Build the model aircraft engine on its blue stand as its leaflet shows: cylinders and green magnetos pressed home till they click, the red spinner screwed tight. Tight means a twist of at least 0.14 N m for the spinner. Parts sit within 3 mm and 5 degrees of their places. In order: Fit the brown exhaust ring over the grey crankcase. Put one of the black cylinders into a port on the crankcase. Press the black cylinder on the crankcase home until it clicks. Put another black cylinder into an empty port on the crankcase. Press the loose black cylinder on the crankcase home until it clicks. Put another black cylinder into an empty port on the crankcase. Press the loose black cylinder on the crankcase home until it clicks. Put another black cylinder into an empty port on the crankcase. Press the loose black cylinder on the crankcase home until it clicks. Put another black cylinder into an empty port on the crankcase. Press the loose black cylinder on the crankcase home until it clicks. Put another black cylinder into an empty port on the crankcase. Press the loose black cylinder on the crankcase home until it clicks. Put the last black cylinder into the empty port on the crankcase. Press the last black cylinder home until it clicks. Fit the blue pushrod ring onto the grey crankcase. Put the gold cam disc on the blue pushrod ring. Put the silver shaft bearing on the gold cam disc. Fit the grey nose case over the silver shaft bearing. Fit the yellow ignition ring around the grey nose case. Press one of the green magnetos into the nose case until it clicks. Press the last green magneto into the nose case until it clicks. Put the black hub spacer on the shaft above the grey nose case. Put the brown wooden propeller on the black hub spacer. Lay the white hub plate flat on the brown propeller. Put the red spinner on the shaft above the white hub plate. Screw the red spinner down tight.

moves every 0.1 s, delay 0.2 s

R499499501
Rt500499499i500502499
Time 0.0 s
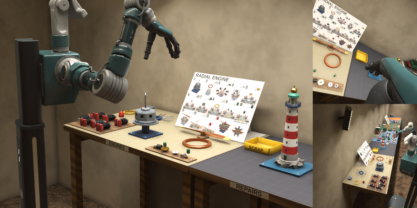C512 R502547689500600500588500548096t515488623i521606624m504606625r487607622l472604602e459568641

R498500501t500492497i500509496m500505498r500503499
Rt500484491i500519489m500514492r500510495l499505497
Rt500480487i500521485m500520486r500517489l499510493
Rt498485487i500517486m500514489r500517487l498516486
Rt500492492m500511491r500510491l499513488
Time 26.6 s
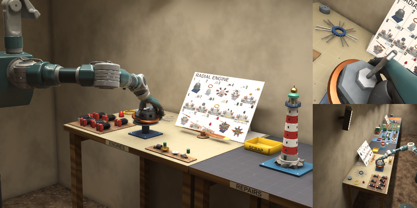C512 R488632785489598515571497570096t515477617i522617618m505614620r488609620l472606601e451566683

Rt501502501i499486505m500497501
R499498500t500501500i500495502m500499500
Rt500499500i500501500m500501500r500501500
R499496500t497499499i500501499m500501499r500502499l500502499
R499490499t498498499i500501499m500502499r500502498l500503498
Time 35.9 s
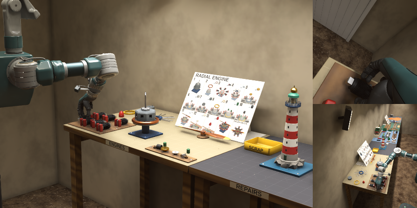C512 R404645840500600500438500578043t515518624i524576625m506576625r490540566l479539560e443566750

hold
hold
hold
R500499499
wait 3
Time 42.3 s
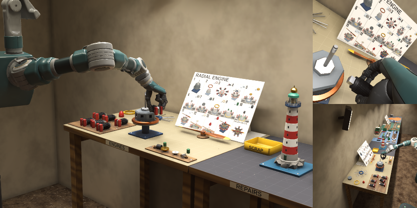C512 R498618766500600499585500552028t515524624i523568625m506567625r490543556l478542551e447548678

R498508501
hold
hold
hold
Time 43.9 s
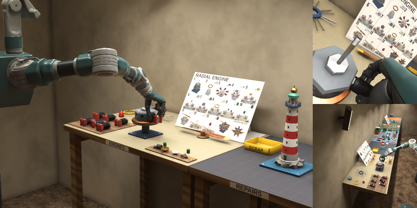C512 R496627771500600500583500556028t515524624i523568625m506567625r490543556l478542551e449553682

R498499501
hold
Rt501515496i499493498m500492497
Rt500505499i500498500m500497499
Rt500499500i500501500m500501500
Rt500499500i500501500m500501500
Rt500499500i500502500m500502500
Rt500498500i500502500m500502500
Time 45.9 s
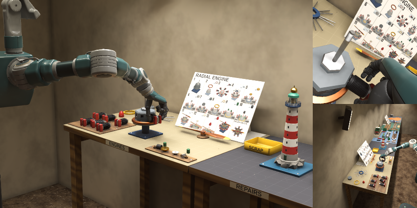C512 R498627769499600501583500556046t515516624i523577625m506577626r490540566l478540559e449553680

R498499477505501503500
R489499489504500503500
R485499500503500502500e496498493
R485500510e500497501
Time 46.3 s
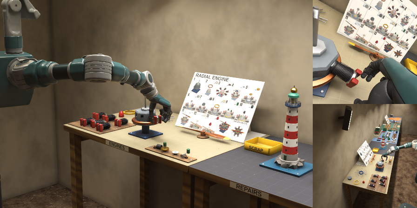C512 R501627757494599510584500554046t515516624i523577625m506577626r490540566l479539559e445557669

R487499515e503499506
R487500518i502500500e505499510
R486500520
R486501517i506499500
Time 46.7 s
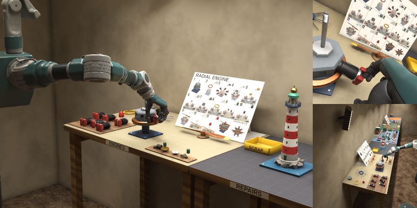C512 R497626758493599512585500552047t515516624i520579625m506577626r490540566l479539559e444556668

R488501515
Ri508498501
Ri509498501
Ri510498501
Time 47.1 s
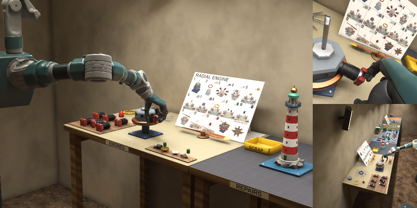C512 R497626759494599512587500550047t515516624i518578625m506578626r490540566l479539559e445555669

R488501515
R489501514t500502500i508499500m501499499
R492501508t500503500i506501500m501498499
R497500500t501509499i505498500m500495499r500500499l500501499
R503494491t501516497i505494499m500492498r500500497l501500497
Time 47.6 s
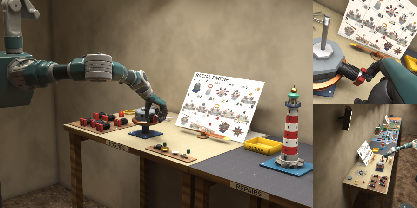C512 R497626759494599511587500549046t515517624i518577625m506577625r490540566l479539559e445555669

R506485485t501518496i504491499m500490498l501500497
R499466490500501500500t499493501i502500500m500504501r500500502l500500502
R487455499499507500500i501504501r500500502l500500502e493484494
R469463514498514499500r500500502
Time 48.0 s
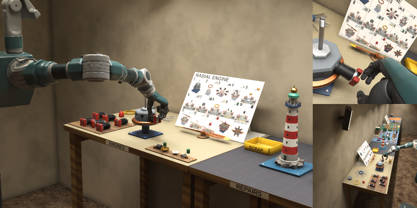C512 R499622756493599511585500553021t516533621i523571624m506568623r490540563l479539557e443556667

R456481525497521499500r500500501l500500501
R451495533497525498500
R452503537497526498500
R456507542497527499500e518480568
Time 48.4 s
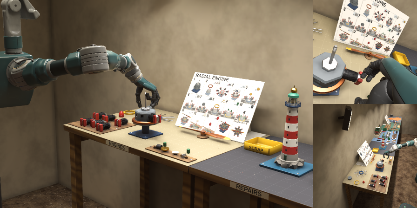C512 R485609762496599510595500531042t515519624i524576625m506576625r490540566l479539559e442548668

R461506547497528500500e514482581
R468506552497527500500e508489588
R474507555497527500500e500497590
R480506557497526500500
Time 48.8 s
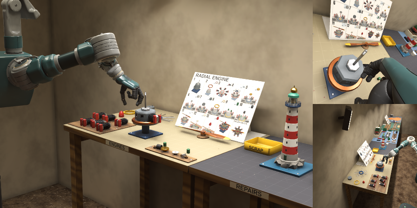C512 R467612780501600507600500491043t515518624i524576625m506576625r490540566l479539560e449540695

R483506559498525501500
R486506560498525501500
R487508558498524501500
R489517548499520501500e476535560
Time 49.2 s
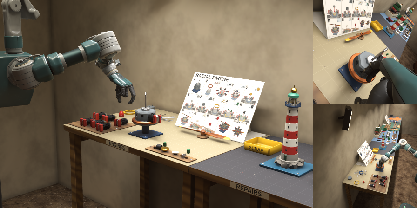C512 R459615805501600502589500454043t515518624i524576625m506576625r490540566l479539560e446541732

R491526536500514500500e482545544
R496527519500508500500e491543524
R498521507e497529510
R500511500500501499500e499515504
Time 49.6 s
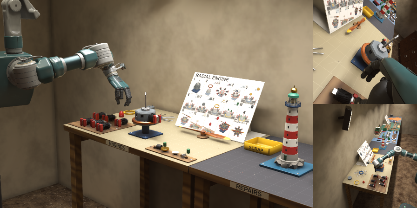C512 R455624823499600500574500432043t515518624i524576625m506576625r490540566l479539560e436556758

Re500507500
R499500500
hold
R499501500
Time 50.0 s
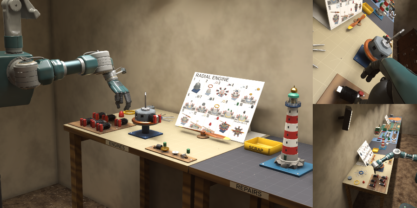C512 R455628824500600499572500431043t515518624i524576625m506576625r490540566l479539560e435564761

R498506499500498500500
R498513499501496500500e504517497
R497522499501495500500
R497527499500496500500
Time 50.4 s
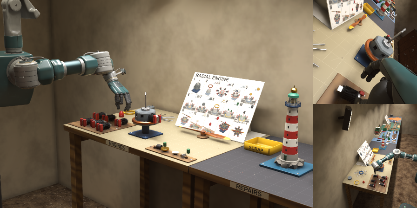C512 R455630824500600500574500432043t515518624i524576625m506576625r490540566l479539560e435564760

R498527499500497500500e500534498
R498525499500498500500e500534496
R499522498
R499515500
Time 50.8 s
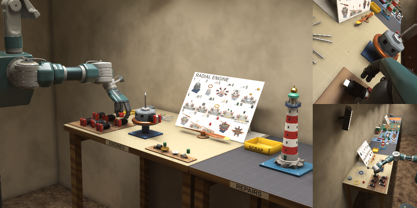C512 R454641824499600500577501436043t515518624i524576625m506576625r490540566l479539560e437575759

R499508501
R499503500
hold
hold
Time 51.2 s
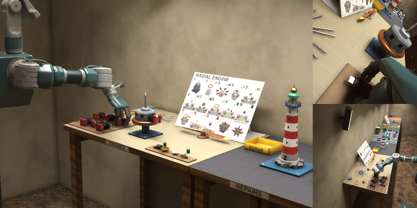C512 R454647824500600500577500437043t515518624i524576625m506576625r490540566l479539560e436581759

hold
hold
R499499499
hold
R499500499
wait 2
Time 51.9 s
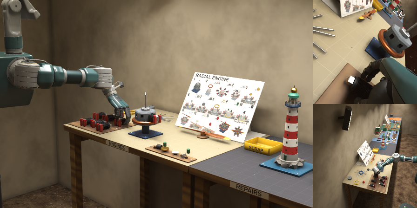C512 R454647823500600500577500437043t515518624i524576625m506576625r490540566l479539560e436581759

Rt500503500i500498500m500497500
Rt500505500i500495500m500495500
Rt500505500
Rt500504500i500496500m500495500
Rt500504500i500496500m500495500
Rt500504500i500496500m500495500
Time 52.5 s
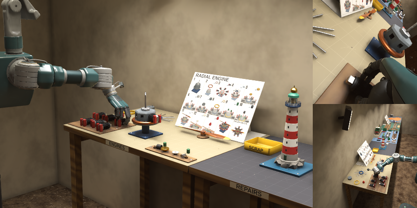C512 R454647823500600500577500437034t515522624i524572625m506572625r490540566l479539560e436581759

Rt500501500i500501500m500499500
Rt501508498i500498499m500497498r500500499l500500499
Rt501516496i499494498m500494497r500500497l501500497
Rt502520495i499490498m500491497
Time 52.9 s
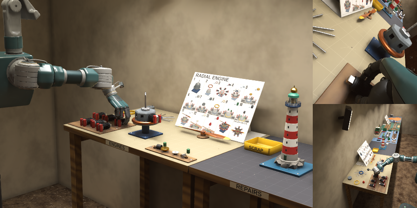C512 R454647823500600500577500437031t515523625i524569625m506569626r490540566l479539560e436581759

R499498500r500500497l501501497
R499492500i499490498m500490497r500500497
R499483500t501518495r500500497l500500498
R500471497r500500497l500500498
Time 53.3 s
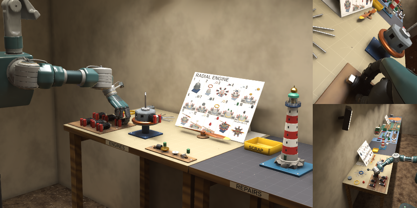C512 R454647823500600500577500437028t515526624i524569625m506569625r490540563l479539557e436581759

R502461492500499499500
R508458478500496500500r500501497l500501498
R514461464500494500500
R517466453500492500500e521442454
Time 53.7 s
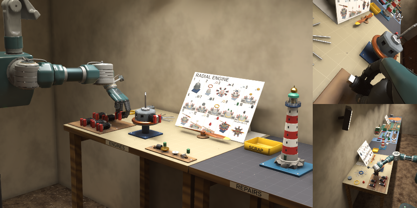C512 R454636822500600500578500437028t515526624i524569625m506568625r490540560l479540554e439574756

R518469450500491500500r499501499l500501498e515435451
R518469448500492500500e511450446
R518472449500492501500e509470442
R519472450500492501500r500501499
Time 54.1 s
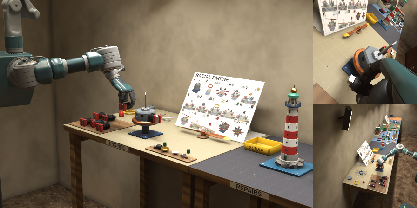C512 R462620804501600501584499446028t515526624i524569625m506568625r490541557l479541552e448554737

R518475451500491500500
R517483452500491500500
R516495454500492500500
R513512462500494500500
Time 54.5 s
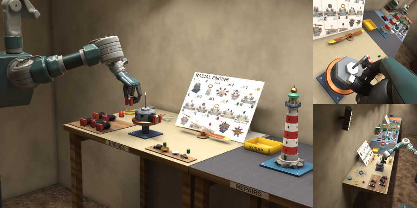C512 R469610785500600502590501456028t515526624i524569625m506568625r490542556l478541551e451544711

R509526473500496500500
R505534484500497500500
R502535492
R500529496
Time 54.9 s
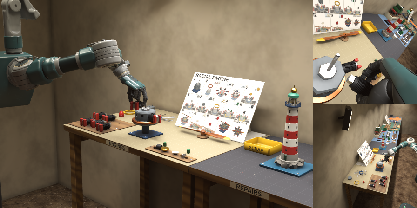C512 R477613766500600502594501466028t515526624i524569625m506568625r490542556l478541551e450547692

R499521499500500499500
R499511500
hold
hold
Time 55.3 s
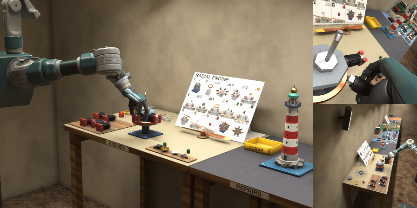C512 R478625763500600502595501468028t515526624i524569625m506568625r490542556l478541551e452553691

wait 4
R498499501
hold
hold
hold
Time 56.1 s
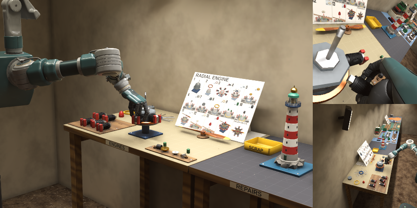C512 R478627764501600502595500468028t515526624i524569625m506568625r490542556l478541551e452553691

R500501504501498500500
R500502508501497499500
R501502509501498499500
R501500510
R502499509
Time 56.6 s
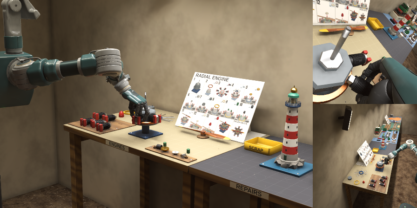C512 R478627765501600503595500470028t515526624i524569625m506568625r490542556l478541551e452554692

R501499508
R500500505
Rt503519495r500501499
hold
